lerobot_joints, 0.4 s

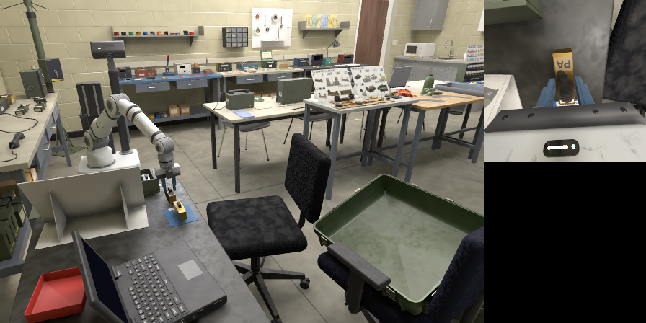R joints -30 47 72 0 61 26, 631 325 751, -1 0 -100, -7 100 0, 34. Torso joints 305. Base. Camera 1983 175 1448, -86 34 -39, 37 93 -1
{"j1.pos": -29.6, "j2.pos": 46.7, "j3.pos": 72.5, "j4.pos": 0.2, "j5.pos": 61.2, "j6.pos": 25.6, "grip.pos": 31, "t1.pos": 304.9, "forward.pos": 0.0, "left.pos": 0.0, "turn_left.pos": 0.0}

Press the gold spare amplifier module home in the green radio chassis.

{"j1.pos": -29.9, "j2.pos": 42.8, "j3.pos": 71.6, "j4.pos": -1.6, "j5.pos": 62.8, "j6.pos": 26.7, "grip.pos": 31, "t1.pos": 305.0, "forward.pos": 0.0, "left.pos": 0.0, "turn_left.pos": 0.0}
